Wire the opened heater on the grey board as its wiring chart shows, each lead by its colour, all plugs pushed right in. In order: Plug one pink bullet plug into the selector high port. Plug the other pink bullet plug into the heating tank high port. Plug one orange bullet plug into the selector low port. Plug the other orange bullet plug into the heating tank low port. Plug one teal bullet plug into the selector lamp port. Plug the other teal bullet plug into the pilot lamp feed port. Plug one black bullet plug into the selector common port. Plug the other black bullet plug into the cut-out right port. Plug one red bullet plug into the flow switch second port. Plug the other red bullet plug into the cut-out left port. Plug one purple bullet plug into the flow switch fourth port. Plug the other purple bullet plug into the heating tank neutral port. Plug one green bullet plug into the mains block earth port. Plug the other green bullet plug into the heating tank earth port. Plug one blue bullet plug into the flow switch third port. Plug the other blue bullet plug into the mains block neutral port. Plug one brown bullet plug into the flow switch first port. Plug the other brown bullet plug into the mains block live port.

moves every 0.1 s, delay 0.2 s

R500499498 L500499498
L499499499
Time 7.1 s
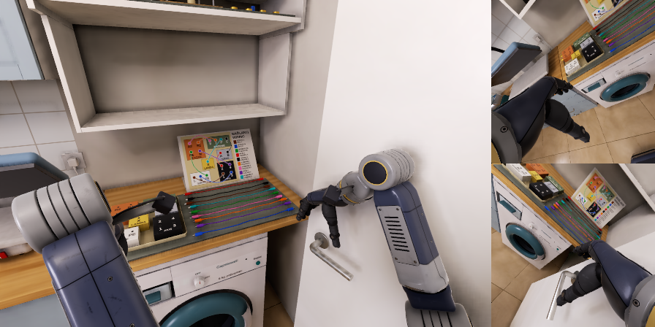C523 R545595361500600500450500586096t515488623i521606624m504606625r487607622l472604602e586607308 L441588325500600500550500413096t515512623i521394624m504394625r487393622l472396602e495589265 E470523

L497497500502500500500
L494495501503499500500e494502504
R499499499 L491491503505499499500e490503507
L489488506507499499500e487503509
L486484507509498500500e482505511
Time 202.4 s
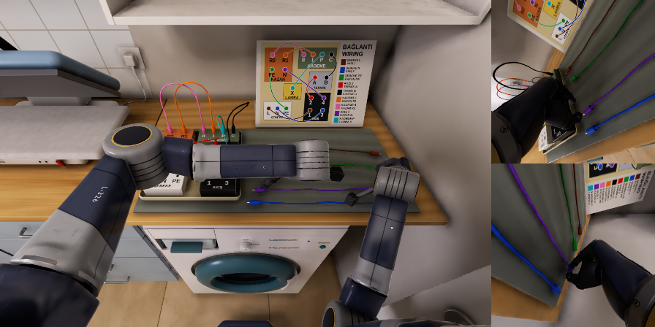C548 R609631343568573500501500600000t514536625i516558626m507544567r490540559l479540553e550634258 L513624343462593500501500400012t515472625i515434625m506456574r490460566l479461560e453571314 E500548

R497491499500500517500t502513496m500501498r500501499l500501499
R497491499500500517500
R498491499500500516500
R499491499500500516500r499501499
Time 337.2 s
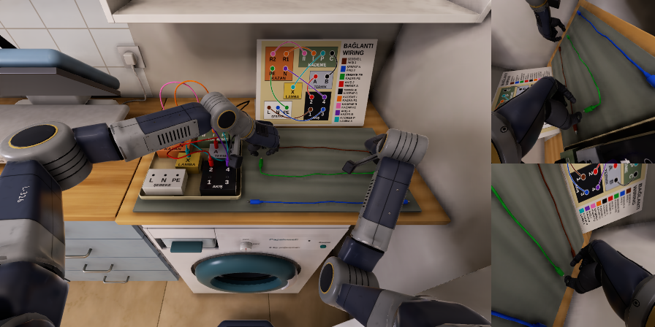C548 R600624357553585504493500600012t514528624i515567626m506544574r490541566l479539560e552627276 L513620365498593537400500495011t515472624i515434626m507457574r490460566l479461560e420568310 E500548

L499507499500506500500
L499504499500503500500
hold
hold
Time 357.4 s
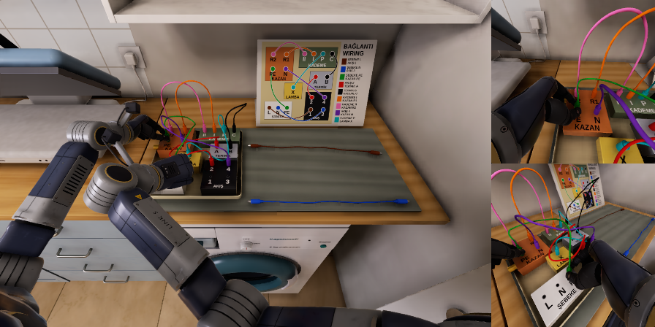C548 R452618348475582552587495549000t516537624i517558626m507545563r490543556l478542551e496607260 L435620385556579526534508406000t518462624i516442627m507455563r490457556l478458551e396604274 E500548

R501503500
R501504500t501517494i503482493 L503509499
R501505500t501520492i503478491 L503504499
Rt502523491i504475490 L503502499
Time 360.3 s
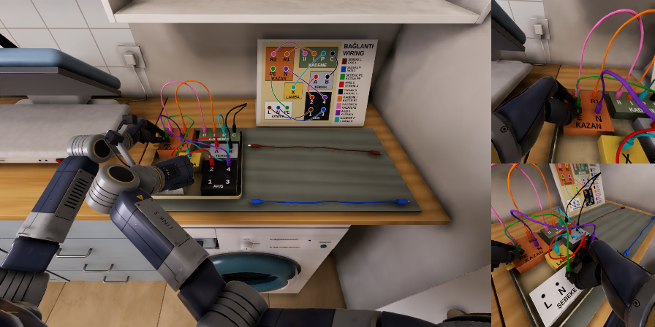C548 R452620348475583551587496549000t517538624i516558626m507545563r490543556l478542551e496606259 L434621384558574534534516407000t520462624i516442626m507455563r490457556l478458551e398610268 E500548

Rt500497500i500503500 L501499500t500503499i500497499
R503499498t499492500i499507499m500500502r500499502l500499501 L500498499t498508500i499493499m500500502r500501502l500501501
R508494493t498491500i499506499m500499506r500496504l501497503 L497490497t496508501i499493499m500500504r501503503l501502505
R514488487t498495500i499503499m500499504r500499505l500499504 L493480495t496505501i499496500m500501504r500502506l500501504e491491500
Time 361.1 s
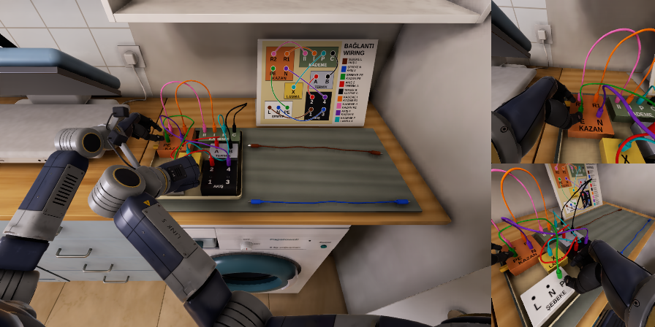C548 R459616343475583549586496551012t515528624i515566625m507544568r490541560l478540555e499611254 L432613382558574534534516407012t516472624i515433626m507456568r490460561l478460555e395607268 E500548

R552499492493492489500m500500502r500500502 L510456496500500501500m500500502r500500502e492477513
R552501493494491489500 L516463494500501502500m500500502r500500502l500500501e494479513
R552501495494491489500m500500501r500499501 L515475494499501503500m500500502r500500502
R553501495493491489500r500499501 L512486495499501504500r500500502
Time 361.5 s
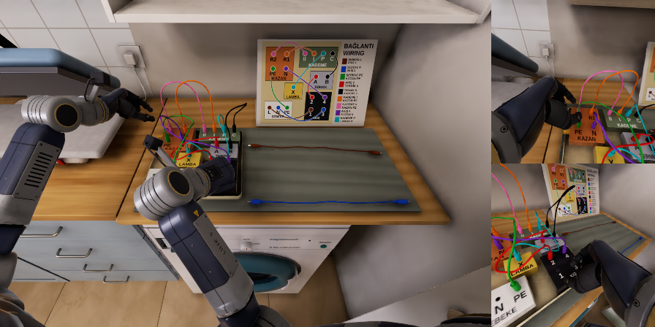C548 R478615338480589541580490559012t515528624i515566626m506544573r490541564l479539559e509620252 L431595381557574534534516407012t515472624i515434626m506456571r490460563l479461559e390597272 E500548

R552502496493491489500 L516491494498501506500
R551502497494491489500 L524492491497502510500m500500501
R552502497493491489500 L533495487496503513500
R553502497493490489500 L540499484495503515500e504474521
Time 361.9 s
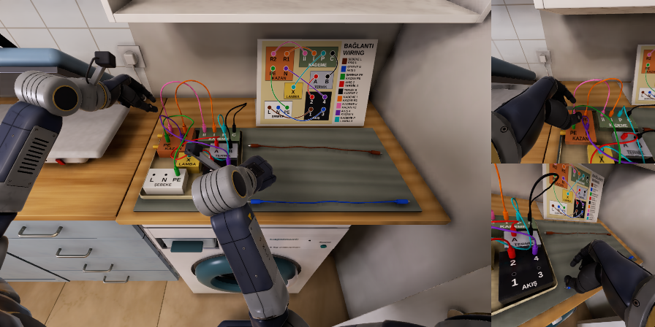C548 R502616335490595530568485571012t515528624i515566626m506543574r490540566l479539559e518626252 L437586379554578532532517407012t515472624i515434625m506456573r490460566l479461559e389590277 E500548

R552502497494490489500 L542505481495503516500
R552502497494491489500 L543510479494503517500
R551501498493491489500 L543515477494504517500
R551501498493490489500 L542518476495504516500e520482526
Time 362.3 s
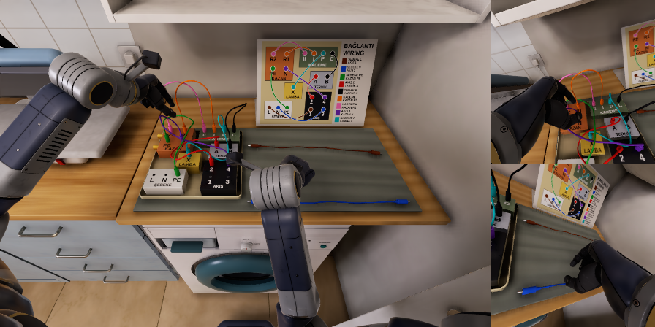C548 R528617334504598518552482583012t515528624i515566626m506543574r490540566l479539559e527630253 L453586371535591524524516404012t515472624i515434625m506456574r490460566l479461559e391580285 E500548

R552502498494490489500 L541520475495503515500e523485526
R552502498494491489500 L539521475495503514500e530487527
R552502498494491489500 L538522474495503514500e533490526
R552501498494491489500 L537524473495503514500e538493525
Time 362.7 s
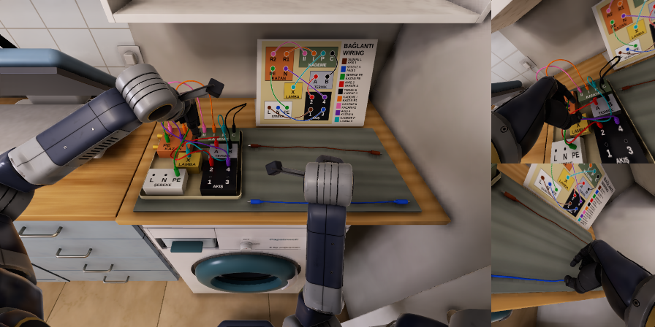C548 R552618333519598510536484592012t515528624i515566626m506543574r490540566l479539559e532632255 L471594361512598515515513402012t515472624i515434625m506456574r490460566l479461559e400572297 E500548

R551502498493490489500 L536525472495503514500e541496523
R551503499493490489500 L535525471495503514500e546497521
R551504499494491488500 L533526471495503514500
R550504498494490488500 L531527471495503514500e548496514
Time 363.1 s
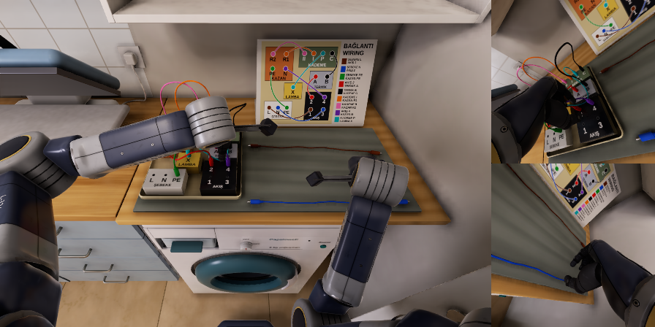C548 R572619332532595504522488597012t515528624i515566626m506543574r490540566l479539559e536631260 L485604350494599509509509401012t515472624i515434625m506456574r490460566l479461559e416569308 E500548

R546506498494491490500 L526527473495503513500e545488510
R540507498495492491500e508497508 L520525478496502512500e539484507
R528509497497495494500 L512521484498501508500e527485504
R517509498 L505515490499501504500e516491501
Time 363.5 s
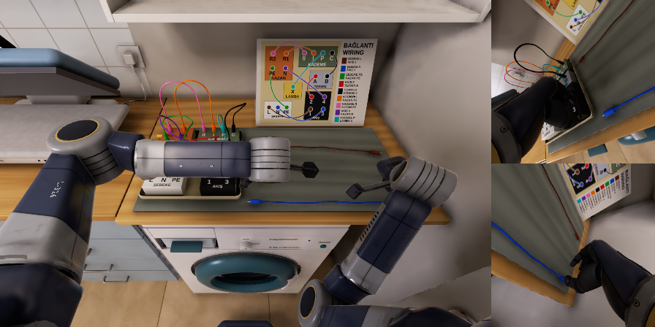C548 R595620332547588500506496600012t515528624i515566626m506543574r490540566l479539559e541630266 L498615337472596502503503400012t515472624i515434625m506456574r490460566l479461559e437566314 E500548

R507504499e502500497 L500507495e505495500
L499502498e501499500
Le499500500
hold
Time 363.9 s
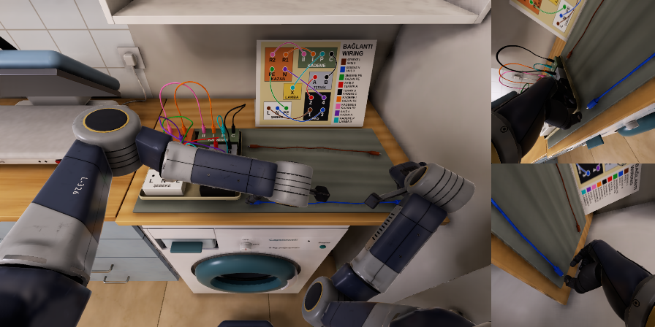C548 R607625332553585500500500600012t515528624i515566626m506543574r490540566l479539559e542631266 L502625331462592500501501400012t515472624i515434625m506456574r490460566l479461559e445562315 E500548

hold
hold
hold
R498499499 L498500498
hold
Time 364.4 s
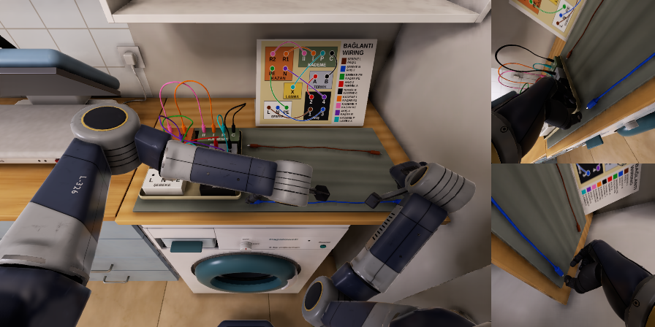C548 R607624332553585500500500600012t515528624i515566626m506543574r490540566l479539559e542630266 L502624332462593500501500400012t515472624i515434625m506456574r490460566l479461559e445562315 E500548

hold
hold
hold
Re505502497
Re511504494
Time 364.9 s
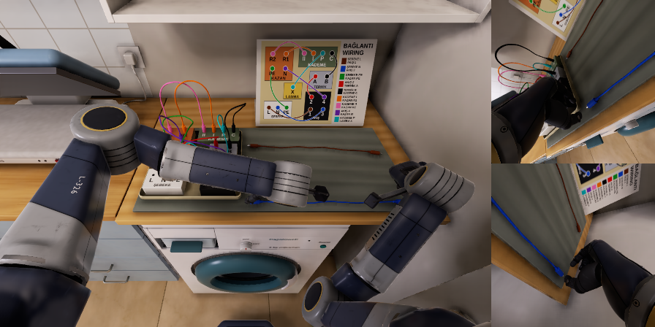C548 R607624332553585500500500600012t515528624i515566626m506543574r490540566l479539559e542630266 L502624331462593500501500400012t515472624i515434625m506456574r490460566l479461559e445562315 E500548

Re512504493
Re510503494
hold
hold
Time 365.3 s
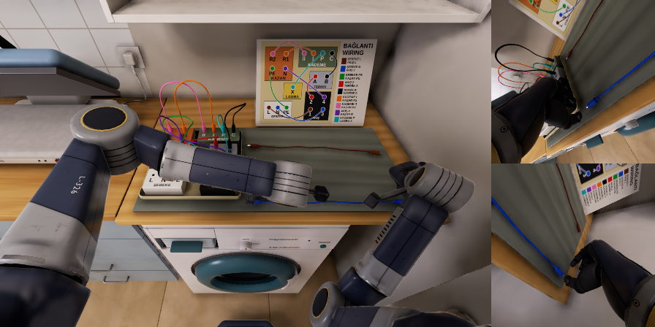C548 R607624332553585500500500600012t515528624i515566626m506543574r490540566l479539559e546632264 L502624331462593500501500400012t515472624i515434625m506456574r490460566l479461559e445562315 E500548

R498505499500500493500
R497512498500500487500
R497515498500500484500
R497516499501500483500
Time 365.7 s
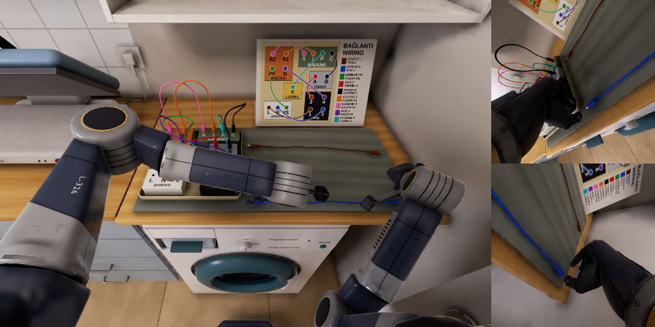C548 R607626331559581499500500600012t515528624i515566626m506543574r490540566l479539559e547633260 L502624331462593500501500400012t515472624i515434625m506456574r490460566l479461559e445562315 E500548

R497516499501500484500
R498514499500499487500
R499509499500499492500
hold
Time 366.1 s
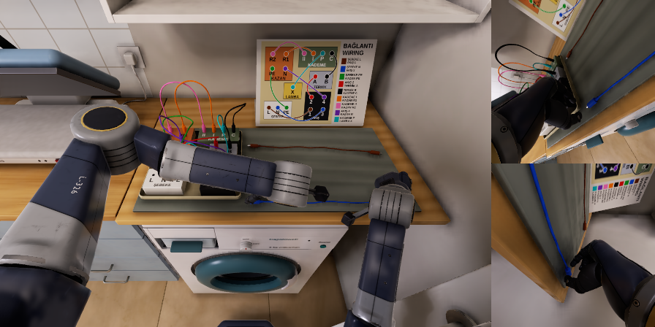C548 R606632331575567500501500600012t515528624i515566626m506543574r490540566l479539559e549636243 L502624331462593500501500400012t515472624i515434625m506456574r490460566l479461559e445562316 E500548

R500502499
Ri500499500
Rt501503501i501495500
Rt501504500i501494500
Rt501505500i501494500
